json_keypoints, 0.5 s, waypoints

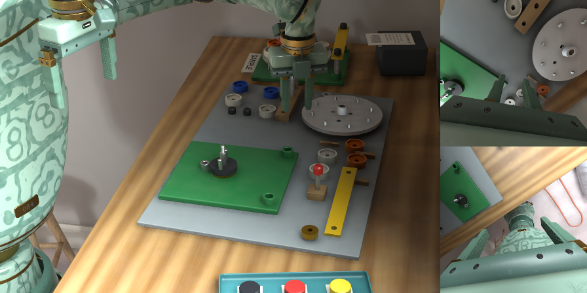R 348 12 296, 0 0 -100, 0 -100 0, 110. L 487 454 103, 0 -1 -100, 74 67 -1, 36. Base. Camera 1135 -722 794, -50 70 -51, 82 57 -4
{"right": {"points": [348.0, 11.7, 415.8, 347.9, 76.7, 295.8, 347.9, -53.3, 295.7]}, "left": {"points": [487.0, 455.2, 223.1, 507.6, 473.0, 102.9, 466.2, 435.3, 103.3]}, "base": [0.0, 0.0, 0.000]}

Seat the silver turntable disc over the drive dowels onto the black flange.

{"right": {"points": [348.3, 11.8, 415.4, 348.2, 76.8, 295.4, 348.1, -53.2, 295.4]}, "left": {"points": [515.0, 564.7, 205.4, 531.0, 587.7, 85.4, 498.7, 542.0, 85.4]}, "base": [-0.1, 0.0, 0.000]}
